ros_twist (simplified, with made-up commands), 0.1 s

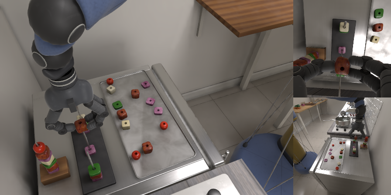R 1033 -62 1003, 0 1 -100, -100 -6 0, 26, tips 0 -26 158, 15 23 160, -15 23 160. Camera 971 361 1548, -20 -64 -74, -95 31 -1

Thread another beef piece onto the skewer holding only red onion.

twist: {linear: {x: 0.001, y: -0.001, z: -0.146}, angular: {x: 0.00, y: 0.00, z: 0.00}}
gripper: {position: 0.011}
thumb: {thumb_x: 0.000, thumb_y: 0.000, thumb_z: 0.000}
index: {index_x: 0.000, index_y: 0.000, index_z: 0.000}
middle: {middle_x: 0.000, middle_y: 0.000, middle_z: 0.000}
